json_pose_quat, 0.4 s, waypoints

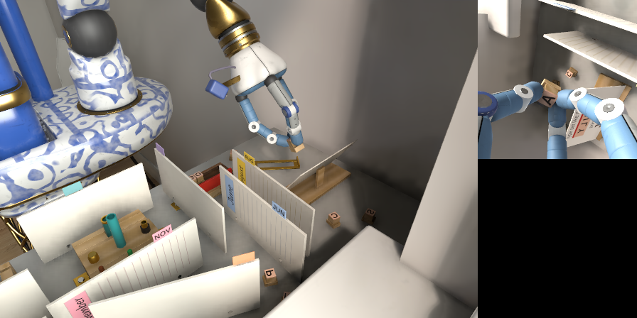R 154 -514 184, 9 -57 -82, 33 79 -52, 10, tips 0 -24 147, 6 4 145, -6 3 145. Base. Camera -192 -813 470, 51 63 -59, 76 -65 -5
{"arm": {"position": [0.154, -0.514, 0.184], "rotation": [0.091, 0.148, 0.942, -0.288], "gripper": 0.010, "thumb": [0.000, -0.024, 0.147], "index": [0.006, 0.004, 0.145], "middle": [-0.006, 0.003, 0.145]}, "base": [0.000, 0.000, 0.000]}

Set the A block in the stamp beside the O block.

{"arm": {"position": [0.114, -0.403, 0.161], "rotation": [0.013, 0.052, 0.991, -0.119], "gripper": 0.000, "thumb": [0.000, -0.016, 0.145], "index": [0.001, 0.000, 0.142], "middle": [0.000, 0.000, 0.142]}}
